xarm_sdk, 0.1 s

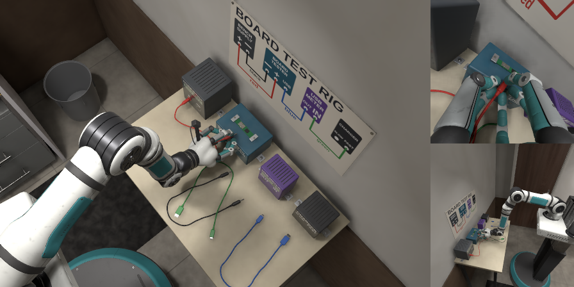R 704 183 89, 91 13 -40, 1 -96 -28, 22, tips 0 -19 146, 19 -6 147, 12 15 147, -11 15 147, -18 -6 146. Base. Camera 385 -274 1369, 20 33 -92, 85 -53 -1
arm.set_servo_cartesian([703.5, 183.1, 89.2, -144.9, -60.6, -31.0])
arm.set_gripper_position(118)
arm.move_thumb(0.0, -18.8, 146.3)
arm.move_index(19.0, -6.2, 146.7)
arm.move_middle(11.9, 14.8, 146.6)
arm.move_ring(-11.3, 15.4, 146.8)
arm.move_little(-18.2, -5.9, 146.5)
base.move(0.0, 0.0, 0.0)

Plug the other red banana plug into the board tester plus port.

arm.set_servo_cartesian([703.4, 182.9, 88.1, -145.4, -60.4, -30.5])
arm.set_gripper_position(75)
arm.move_thumb(0.0, -14.8, 146.3)
arm.move_index(14.5, -4.7, 146.7)
arm.move_middle(8.4, 11.8, 146.6)
arm.move_ring(-8.4, 11.5, 146.8)
arm.move_little(-14.2, -4.9, 146.5)
base.move(0.1, 0.0, 0.0)
